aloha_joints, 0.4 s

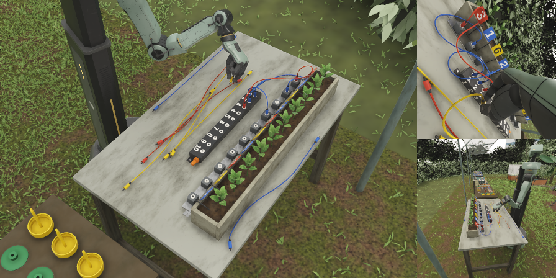R joints 39 12 116 -36 -103 5, 366 -395 926, -42 -10 -90, 35 -94 -6, 0, tips 20 46 148, 22 71 150, 8 54 76, -13 51 68. Torso joints 642. Base. Camera -545 -1541 2270, 36 52 -77, 83 -56 0
[0.684, 0.218, 2.021, -0.635, -1.796, 0.079, 0.00, 0.020, 0.046, 0.148, 0.022, 0.071, 0.150, 0.008, 0.054, 0.076, -0.013, 0.051, 0.068, 0.642, 0.000, 0.000, 0.000]

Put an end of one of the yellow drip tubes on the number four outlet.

[0.822, 0.237, 2.030, -0.581, -1.890, 0.458, 0.00, 0.022, 0.055, 0.146, 0.023, 0.060, 0.147, 0.008, 0.054, 0.076, -0.013, 0.052, 0.067, 0.642, 0.000, 0.000, 0.000]
